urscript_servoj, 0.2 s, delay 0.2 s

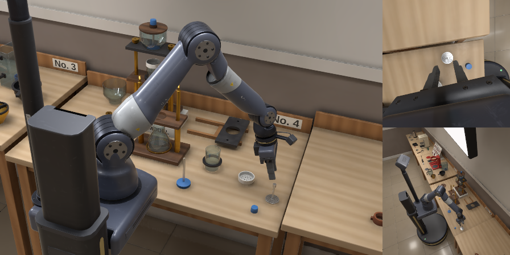R joints 51 48 86 -14 33 -138, 364 -423 861, 4 -26 -97, -99 -14 0, 36. Torso joints 512. Base. Camera -970 -592 1878, 79 27 -55, 35 -94 4
servoj([0.8920, 0.8371, 1.5084, -0.2392, 0.5812, -2.4143])
rq_move(171)
set_torso([0.512])
set_base([0.000, 0.000, 0.0000])

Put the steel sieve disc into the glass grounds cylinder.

servoj([0.8989, 0.9296, 1.4660, -0.2693, 0.5377, -2.3918])
set_base([0.000, 0.000, -0.0002])
